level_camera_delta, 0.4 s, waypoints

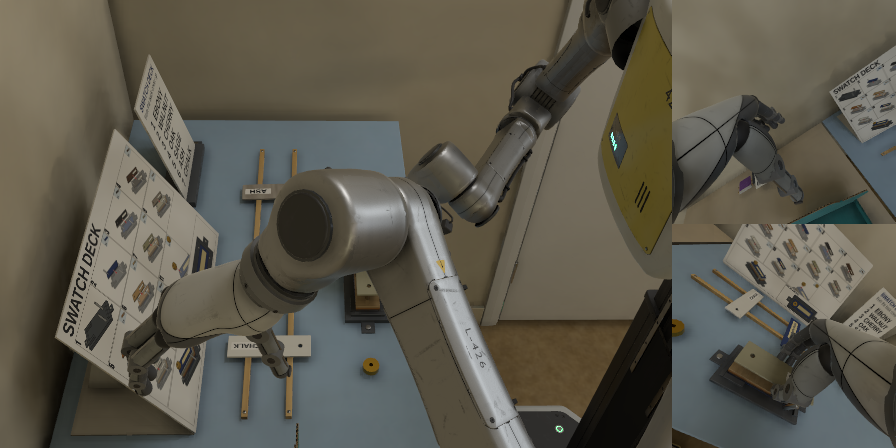R 80 1006 863, -3 100 -1, -100 -3 -1, 38, tips 14 23 134, 26 77 135, 7 77 135, -11 47 60. L -98 597 387, 0 100 0, 100 0 2, 104, tips 9 10 133, 25 -112 135, 6 -113 135, -11 -113 131. Base. Camera 1076, 2 73 69, 100 -2 0

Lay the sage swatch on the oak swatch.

R500506501499500500486t498511498i499495499m500496499r500499500 L500500500 B500500500
